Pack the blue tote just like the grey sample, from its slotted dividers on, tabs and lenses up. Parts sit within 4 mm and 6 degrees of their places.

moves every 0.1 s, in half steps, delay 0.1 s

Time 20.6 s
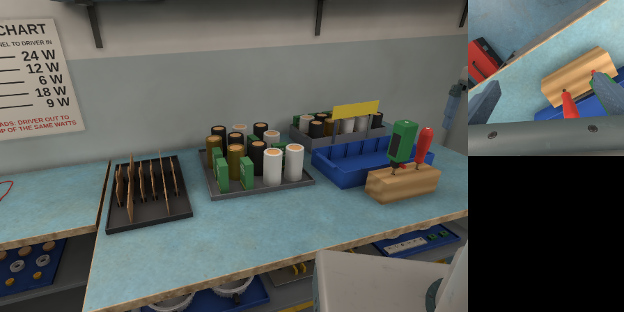C528 R633561394500600501402500520110e594461328

hold
B500500503
B500500512
B500500524
R498500501 B500500537
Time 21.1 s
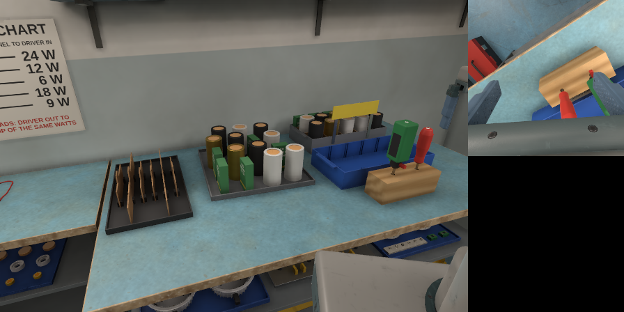C528 R631561395500600501402500518110e593461328

B500500547
R498500501 B500500556
B500500564
B500500570
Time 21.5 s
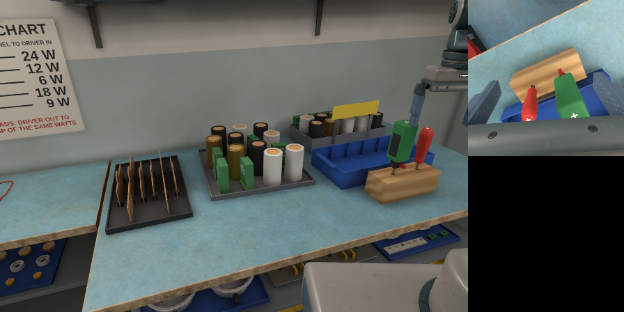C528 R614561402500600501400500503110e588461330

B500500575
B500500578
R498500501 B500500579
B500500578
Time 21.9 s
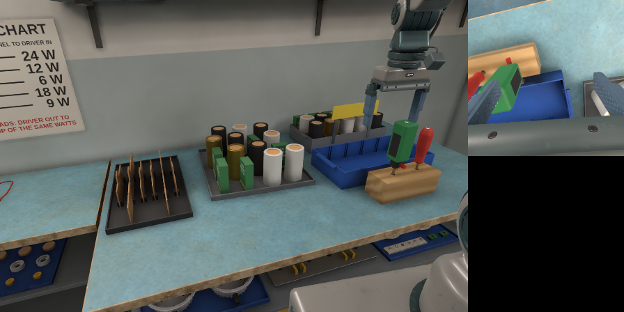C528 R587561407500600501402500481110e578461330

B500500575
B500500571
R502500499 B500500564
B500500556
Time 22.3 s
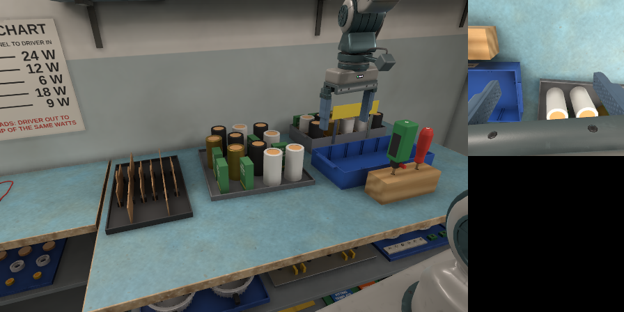C528 R560561406500600501409500459110e569461329

B500500547
B500500536
B500500525
R503500501 B500500513
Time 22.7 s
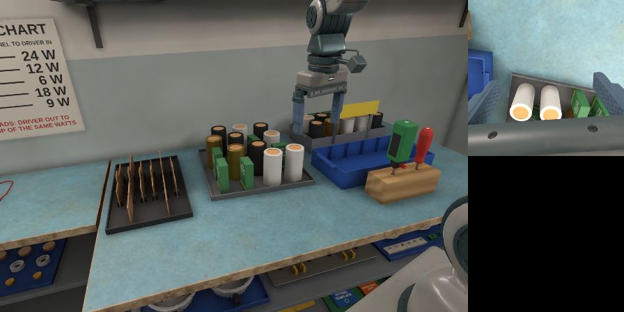C528 R545561402500600501415500448110e563461327

B503500499
B511500481
R501500502 B522499463
R501502504 B532498447
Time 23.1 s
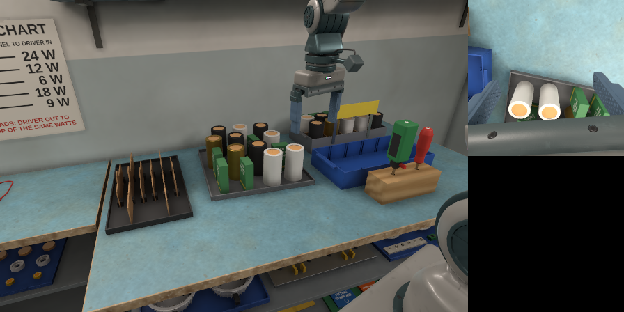C528 R546561405500600501414500449110e561461329

R503502503 B538498439
B540498439
B537498444
B529499454
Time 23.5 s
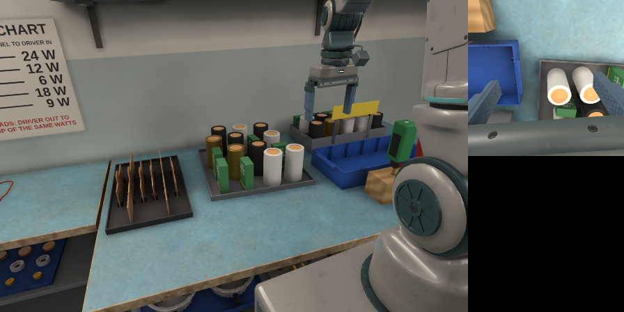C528 R560561424500600501406500465110e562461345

B518499471
R499498496 B507500489
R497498497
hold
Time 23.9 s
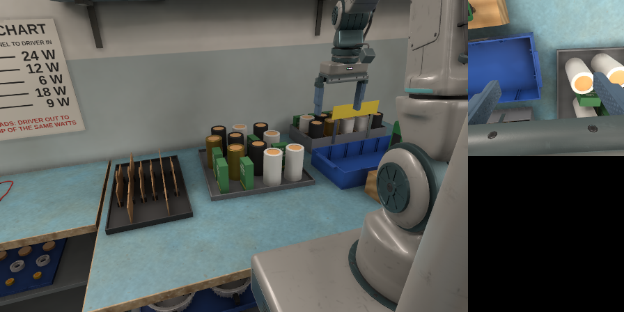C528 R567561431500600501404500473110e563461354

hold
hold
hold
R496500499
R477506501
